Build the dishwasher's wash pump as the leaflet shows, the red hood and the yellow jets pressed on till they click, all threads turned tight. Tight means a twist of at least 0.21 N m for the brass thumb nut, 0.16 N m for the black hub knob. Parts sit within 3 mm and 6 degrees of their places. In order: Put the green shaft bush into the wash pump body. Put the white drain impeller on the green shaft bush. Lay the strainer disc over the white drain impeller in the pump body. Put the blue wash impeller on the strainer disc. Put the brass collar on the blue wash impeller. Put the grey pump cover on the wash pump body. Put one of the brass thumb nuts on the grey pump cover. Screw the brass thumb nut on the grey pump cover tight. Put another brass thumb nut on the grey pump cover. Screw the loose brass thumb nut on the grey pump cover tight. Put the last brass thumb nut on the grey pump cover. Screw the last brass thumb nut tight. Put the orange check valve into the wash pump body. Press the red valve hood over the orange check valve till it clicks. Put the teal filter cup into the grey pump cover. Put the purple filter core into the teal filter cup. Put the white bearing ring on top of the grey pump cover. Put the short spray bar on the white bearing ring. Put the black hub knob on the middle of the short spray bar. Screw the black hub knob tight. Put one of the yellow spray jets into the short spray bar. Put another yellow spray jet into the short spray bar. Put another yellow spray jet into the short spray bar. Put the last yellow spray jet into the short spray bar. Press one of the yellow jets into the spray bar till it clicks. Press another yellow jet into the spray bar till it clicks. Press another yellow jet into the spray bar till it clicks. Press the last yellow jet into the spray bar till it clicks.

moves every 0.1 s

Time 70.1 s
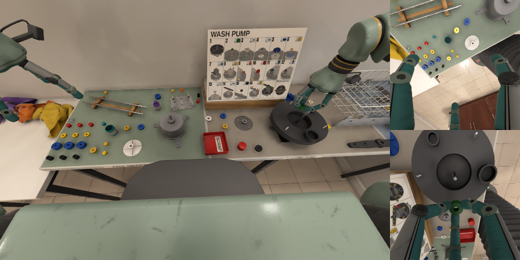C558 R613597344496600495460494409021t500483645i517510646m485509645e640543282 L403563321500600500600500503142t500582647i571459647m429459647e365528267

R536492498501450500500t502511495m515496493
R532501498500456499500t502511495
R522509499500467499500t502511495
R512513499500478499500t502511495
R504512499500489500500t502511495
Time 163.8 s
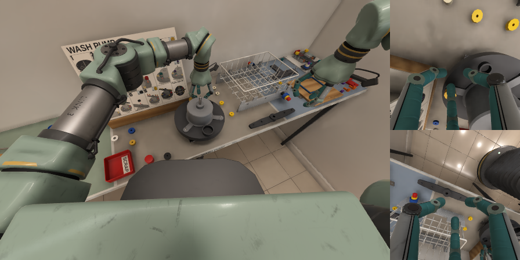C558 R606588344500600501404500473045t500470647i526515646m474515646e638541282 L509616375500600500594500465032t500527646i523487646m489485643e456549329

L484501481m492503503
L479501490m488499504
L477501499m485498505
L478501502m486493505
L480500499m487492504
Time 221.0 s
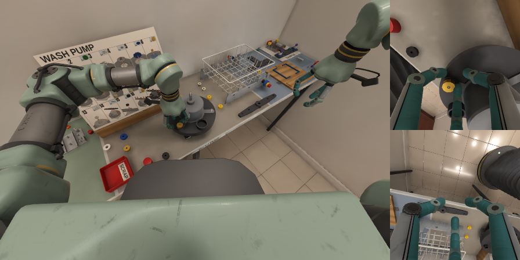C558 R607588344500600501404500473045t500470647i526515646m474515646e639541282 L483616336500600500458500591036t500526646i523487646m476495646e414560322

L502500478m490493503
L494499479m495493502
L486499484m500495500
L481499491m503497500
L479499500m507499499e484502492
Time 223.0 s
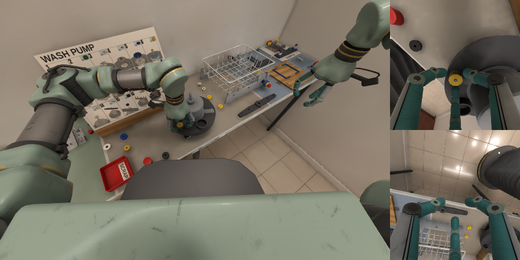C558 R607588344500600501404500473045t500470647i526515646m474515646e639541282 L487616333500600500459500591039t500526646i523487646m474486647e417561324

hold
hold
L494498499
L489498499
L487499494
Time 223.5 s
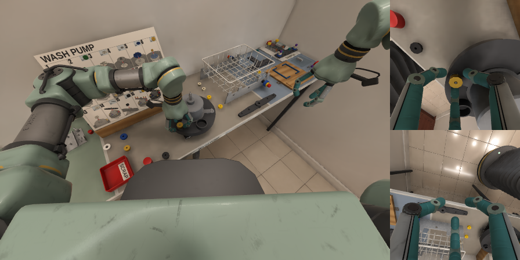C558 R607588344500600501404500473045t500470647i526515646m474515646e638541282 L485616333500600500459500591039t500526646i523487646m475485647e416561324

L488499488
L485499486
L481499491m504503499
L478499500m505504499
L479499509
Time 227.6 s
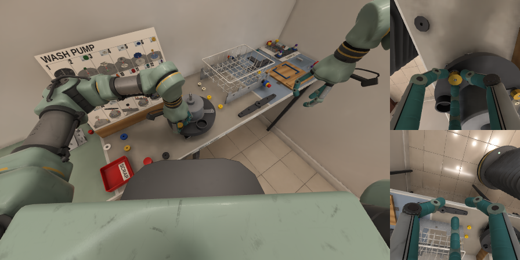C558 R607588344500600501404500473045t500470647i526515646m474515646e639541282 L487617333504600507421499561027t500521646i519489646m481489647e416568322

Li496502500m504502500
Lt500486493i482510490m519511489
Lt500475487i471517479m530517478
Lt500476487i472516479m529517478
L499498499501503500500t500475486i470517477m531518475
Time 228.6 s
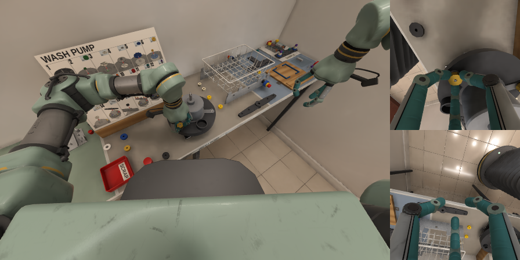C558 R607588344500600501404500473045t500470647i526515646m474515646e639541282 L487617333503600508432496573020t500518645i515492645m484491646e416566323

L500498499500511500500t500468479i463519467m539522463
L500498499500511500500
L500498498501511501500
L500498498501511501500t500469479
L500498498501511501500
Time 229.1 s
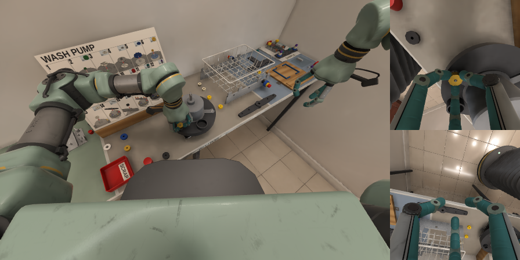C558 R607588344500600501404500473045t500470647i526515646m474515646e639541282 L487617333504600508445495583019t500518645i515492645m484491646e416564323

L500498498500512501500
L500498498500512501500
L500498498500511501500
L500498498501511500500
L500498498501511500500
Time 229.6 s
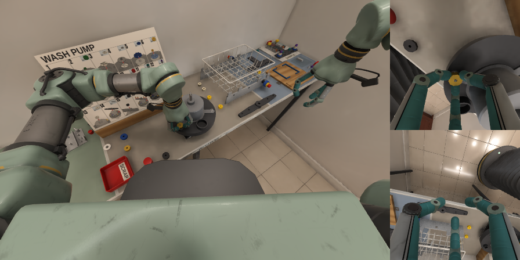C558 R607588344500600501404500473045t500470647i526515646m474515646e639541282 L487617333504600508461494592019t500518645i515492645m484492646e415562323

L500498498501511501500
L500498498500511501500t500468478i463518468m540522462
L500498499500512501500m540521463
L500498498501511501500
L501498498501508501500
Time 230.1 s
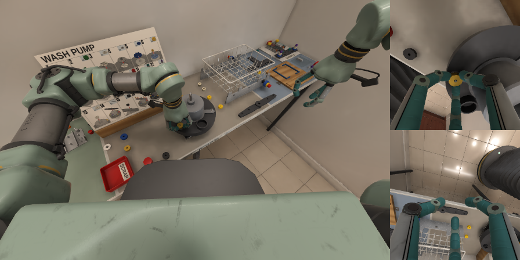C558 R607588344500600501404500473045t500470647i526515646m474515646e639541282 L487617333504600508475494597019t500518645i513490644m482492646e415561323

hold
Li466521469m542519462
hold
hold
L500499499500500500500
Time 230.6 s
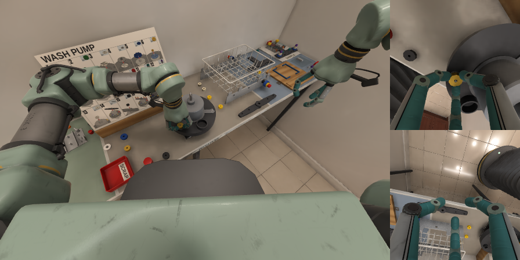C558 R607588344500600501404500473045t500470647i526515646m474515646e639541282 L487617333504600508478493597019t500518645i513491644m482492646e415560323

hold
Lt499468478m543519462
hold
L500498498500497500500t500479488i477514484m529513481
L501498498500488499500t500496498i495503498m506503498
L501498498500480498500t500501500i501500500m499500500
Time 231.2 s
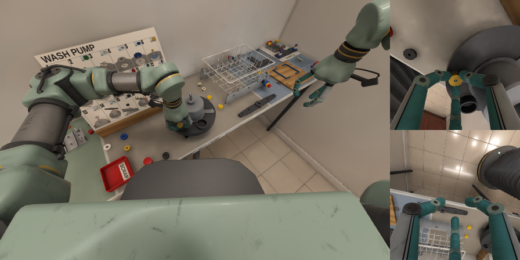C558 R607588344500600501404500473045t500470647i526515646m474515646e639541282 L487617333504600508473494596021t500518645i514491645m482492646e415561323

L501498498499477498500t500502500i501499500m498500500
L500498499499480498500t500502500i501498500m497499500
L500499499500488499500t500505500i503496500m495497500
L499499499500487499500t500506500i506496500m496496500
L499499498499471498500
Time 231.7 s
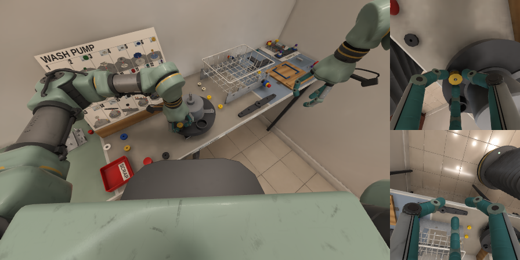C558 R607588344500600501404500473045t500470647i526515646m474515646e639541282 L487617333504600508448495585033t500525646i519487646m478489646e415564323

L499499499499461497500t500502501i504499501
L499499499499471498500m499499500
L499499499500487499500
hold
Lm500499500
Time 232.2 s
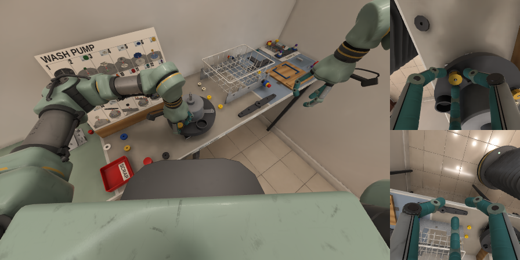C558 R607588344500600501404500473045t500470647i526515646m474515646e639541282 L487617333504600508421498561038t500527647i523486647m476487646e416567323

hold
Lt500495500i496503500m506503500
Lm509505500
Lt500495500i496503500m504502500
Lt500495500i496502500m504503500
Lt500495500i496502500m501500500
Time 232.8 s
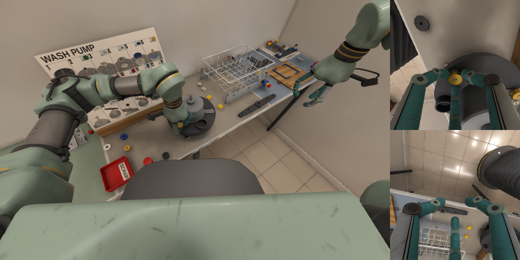C558 R607588344500600501404500473045t500470647i526515646m474515646e639541282 L487617333504600508421498561027t500521647i519489647m482490647e416567323

Lt500495498i495503497m506504497
Lt500482490i478513486m524514485
Lt500475484i471517478m532519476
L499498498500502500500t500477486i473515481m529517479
L499498498500505500500t500474484i470517477m532518475
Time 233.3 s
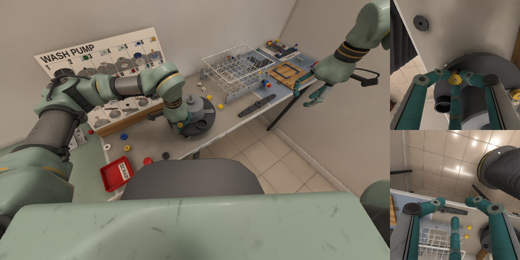C558 R607588344500600501404500473045t500470647i526515646m474515646e639541282 L487617333504600508421498562020t500519645i516491645m484491646e416567322

L499498498500508500500t500470480i465519470m536520468
L499498498500510501500t500466476i461522464m540522461
L499497497500511501500i461523463m541522460
L499497497501511501500t500466475i461524461m542522458
L499497498501511501500i462524462m543521458
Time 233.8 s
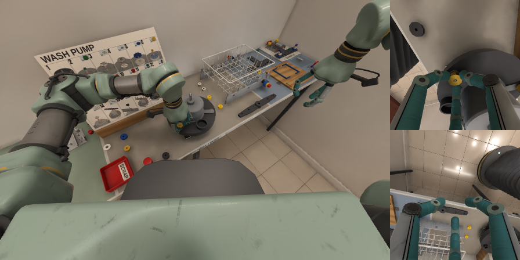C558 R607588344500600501404500473045t500470647i526515646m474515646e639541282 L487617333504600507431497573019t500518645i514490644m483494645e415566322

L499497498501511501500m544519458
L500497498500511501500i463526462
L500497498500511500500
L500497498501512500500t500466475i464528461m546518457
L500497498501512500500
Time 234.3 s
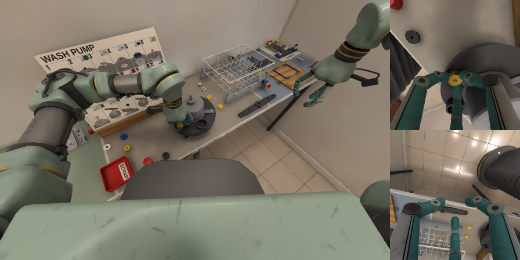C558 R607588344500600501404500473045t500470647i526515646m474515646e639541282 L487617333504600507445496583019t500517644i512488644m482496645e415564323

L500497498501511501500m546515457
L499497498501511501500t500466476i466530462m546514458
L500497497501511501500
L499497497500512501500i467531462m547513458
L499497497500512501500
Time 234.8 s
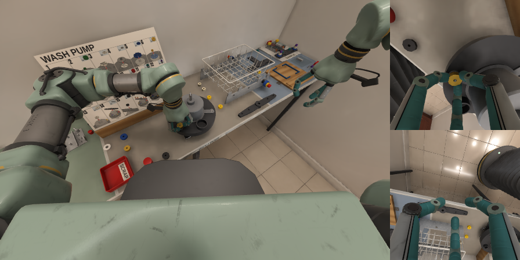C558 R607588344500600501404500473045t500470647i526515646m474515646e639541282 L487617333504600508460494591019t500517645i512488644m482497645e415562323

L499497497500512500500
L499497497501511500500t499467476i467532462m547511458
L499497497501508500500
L499497497501506501500
L499497497500505501500t499467476i467533461m547510458
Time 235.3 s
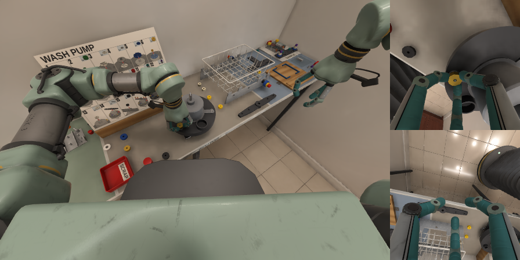C558 R607588344500600501404500473045t500470647i526515646m474515646e639541282 L487617333504600508472494596019t500517644i512488644m483496645e415561323

L499497498500505500500
L499497498500505500500
Lt499466476i467534460m548510458
L499497497501503500500
Lt499466476i467534461m548509458
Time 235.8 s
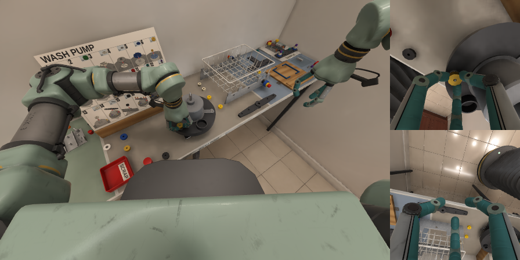C558 R607588344500600501404500473045t500470647i526515646m474515646e639541282 L487617333504600507477494597019t500517645i513489644m483496645e415560323

Lt499466476
Lt499466476i467534461
Lt499466476m548509458
Lt499478487i473524477m537509474
Lt500496499i495504498m507502498
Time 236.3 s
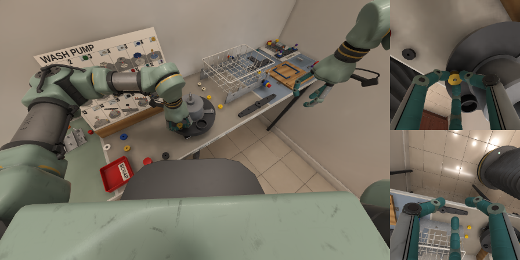C558 R606588344500600501404500473045t500470647i526515646m474515646e639541282 L487617333504600508478493597019t500517645i515490645m484494645e415560323

L498496498t500501500i500499500m499500500
L498496498t500502500i501499500m498499500
L499496499t500502499i502498500m498498499
L499495499t500504499i505498500m496495499
L499493499t500506500i506498500m496493500
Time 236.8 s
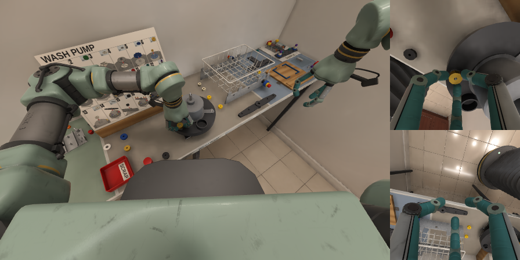C558 R607588344500600501404500473045t500470647i526515646m474515646e639541282 L487616333504600508479493597028t500523645i517487645m479493645e415559323

L499491499t500505501i506499501m496494501
L499490499t500502501m498496501
Lt500501501
Li502500501
hold
hold
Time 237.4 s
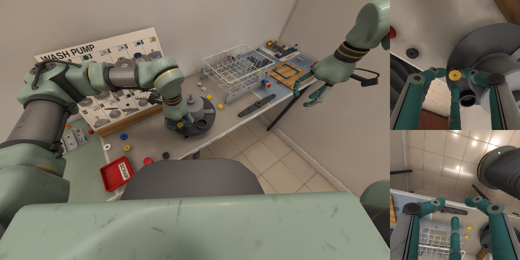C558 R607588344500600501404500473045t500470647i526515646m474515646e639541282 L487613333504600508479493597039t500528646i524486647m476487646e415557324

L499498499m500499501
hold
L499496499
L499494499
L497486498
L493480497
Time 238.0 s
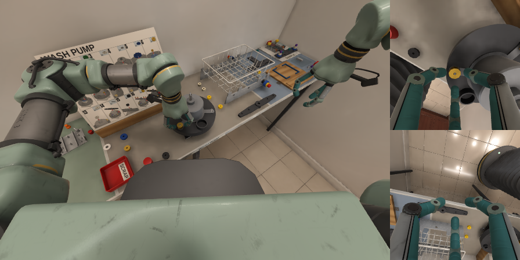C558 R607588344500600501404500473045t500470647i526515646m474515646e639541282 L487610333504600508479493597039t500528646i524486647m476486647e415556324

L479482493499498500500
L463491488499496500500
L447503483498494501500
L437512480497493501500
L432518479497492501500
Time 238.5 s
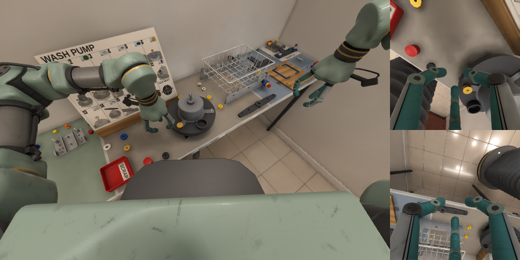C558 R607588344500600501404500473045t500470647i526515646m474515646e639541282 L467610327503600506471496596039t500528646i524486647m476486647e398554315

L431519478497491501500
L432519479497491502500
L434518479497491502500
L439517481497492501500
L446515482498494501500
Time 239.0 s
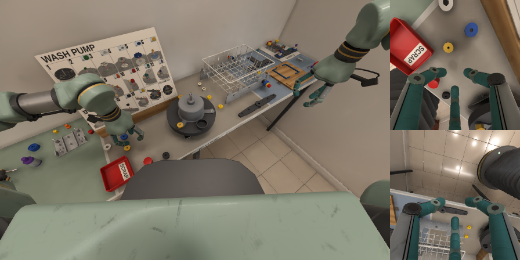C558 R607588345500600501404500473045t500470647i526515646m474515646e639541282 L437619318501600501458499591039t500528646i524486647m476486647e374558291

L460510487498496501500
L474506491
L486503496
L493501497
L497500498
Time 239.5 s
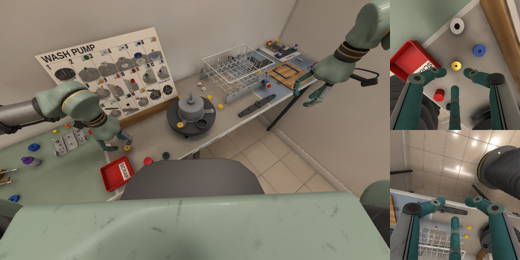C558 R607588345500600501404500473045t500470647i526515646m474515646e639541282 L427621315500600500456500590039t500528646i524486647m476486647e367558279

hold
hold
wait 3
L501499500
hold
hold
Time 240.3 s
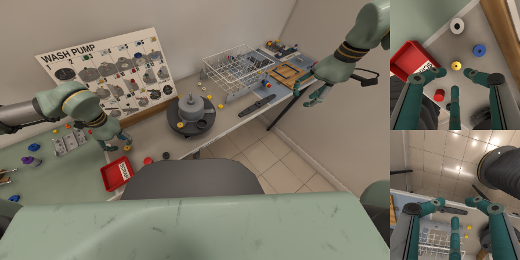C558 R607588345500600501404500473045t500470647i526515646m474515646e639541282 L427622315500600500456500590039t500528646i524486647m476486647e367558279

hold
L500508500i499501500m501501500
L500519501t500496499i494504498m507504498
L500528501t500498500i499501500m501501500
L499529501
L499525501
